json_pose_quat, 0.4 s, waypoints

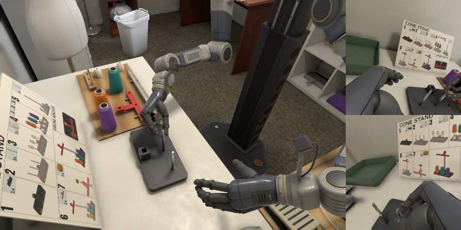R 580 74 108, 10 79 -61, 99 -13 1, 0, tips 16 36 124, 16 53 125, 7 45 63, -10 43 56, -22 42 51. L 573 298 170, -9 -82 -57, -99 11 0, 96, tips 15 12 123, 21 -106 124, 4 -106 125, -13 -107 122, -28 -104 102. Base. Camera 843 442 663, -44 -53 -72, -79 61 3
{"right": {"position": [0.580, 0.074, 0.108], "rotation": [0.291, -0.671, -0.594, -0.335], "gripper": 0.000, "thumb": [0.016, 0.036, 0.124], "index": [0.016, 0.053, 0.125], "middle": [0.007, 0.045, 0.063], "ring": [-0.010, 0.043, 0.056], "little": [-0.022, 0.042, 0.051]}, "left": {"position": [0.573, 0.298, 0.170], "rotation": [0.344, 0.592, -0.659, 0.311], "gripper": 0.096, "thumb": [0.015, 0.012, 0.123], "index": [0.021, -0.106, 0.124], "middle": [0.004, -0.106, 0.125], "ring": [-0.013, -0.107, 0.122], "little": [-0.028, -0.104, 0.102]}, "base": [0.000, 0.000, 0.000]}

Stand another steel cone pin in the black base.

{"right": {"position": [0.580, 0.074, 0.092], "rotation": [0.291, -0.672, -0.594, -0.332], "thumb": [0.018, 0.052, 0.118], "index": [0.019, 0.038, 0.118], "little": [-0.021, 0.041, 0.051]}}
